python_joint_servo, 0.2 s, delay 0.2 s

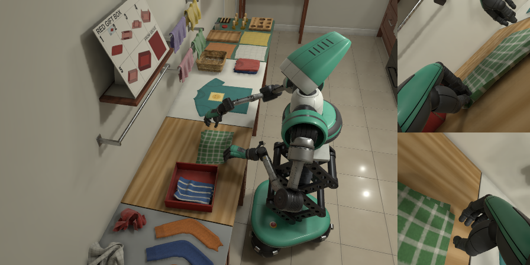R joints 45 27 -51 103 12 -90 54, 538 -112 52, 0 -12 -99, 99 -13 1, 28, tips 15 25 124, 21 69 125, 4 68 126, -12 69 122, -28 71 109. L joints 10 52 -60 132 -45 -62 78, 400 110 27, 58 1 -81, -80 18 -57, 0, tips 14 -43 124, 22 -50 125, 3 -51 126, -13 -47 122, -28 -49 110. Torso joints 257. Base. Camera 195 1247 1303, 22 -70 -68, -97 -25 -6
right.servo_j([0.781, 0.477, -0.882, 1.803, 0.207, -1.578, 0.935])
right.gripper.move(0.028)
right.move_thumb(0.015, 0.025, 0.124)
right.move_index(0.021, 0.069, 0.125)
right.move_middle(0.004, 0.068, 0.126)
right.move_ring(-0.012, 0.069, 0.122)
right.move_little(-0.028, 0.071, 0.109)
left.servo_j([0.172, 0.911, -1.043, 2.306, -0.790, -1.083, 1.368])
left.gripper.move(0.000)
left.move_thumb(0.014, -0.043, 0.124)
left.move_index(0.022, -0.050, 0.125)
left.move_middle(0.003, -0.051, 0.126)
left.move_ring(-0.013, -0.047, 0.122)
left.move_little(-0.028, -0.049, 0.110)
torso.move(0.257)
base.move(0.000, 0.000, 0.000)

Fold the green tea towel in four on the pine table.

right.servo_j([0.801, 0.445, -0.882, 1.727, 0.209, -1.567, 0.928])
right.move_thumb(0.015, 0.024, 0.125)
right.move_middle(0.004, 0.069, 0.125)
left.servo_j([0.172, 0.912, -1.042, 2.308, -0.790, -1.082, 1.368])
left.move_thumb(0.022, -0.084, 0.097)
left.move_index(0.018, -0.025, 0.112)
left.move_middle(0.005, -0.037, 0.118)
